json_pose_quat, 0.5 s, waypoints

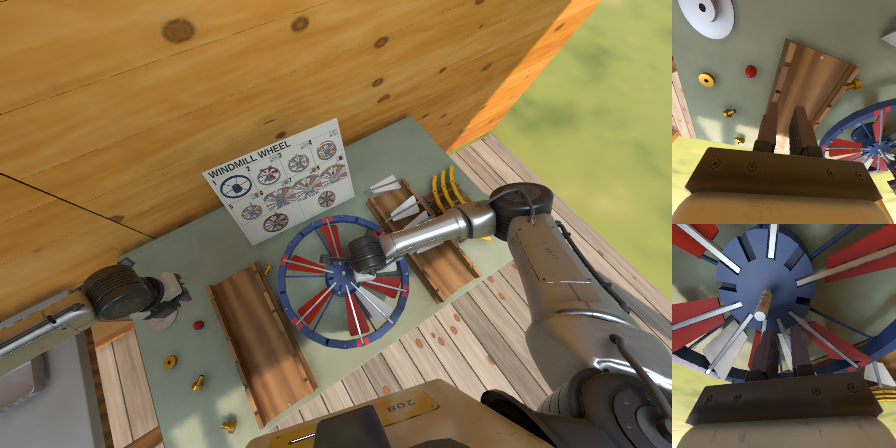R 322 -115 102, 0 0 -100, 99 -13 0, 18. L 353 353 195, 0 -1 -100, 39 -92 1, 18. Base. Head -15 69. Camera 214 -14 801, 35 -9 -93, -26 -97 0
{"right": {"position": [0.322, -0.115, 0.102], "rotation": [0.001, -0.753, -0.658, -0.001], "gripper": 0.018}, "left": {"position": [0.353, 0.353, 0.195], "rotation": [0.003, 0.980, 0.200, -0.001], "gripper": 0.018}, "base": [0.000, 0.000, 0.000], "head": [-0.260, 1.199]}

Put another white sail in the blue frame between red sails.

{"right": {"position": [0.327, -0.185, 0.109], "rotation": [0.001, -0.973, -0.230, 0.001]}, "left": {"position": [0.352, 0.353, 0.195]}}
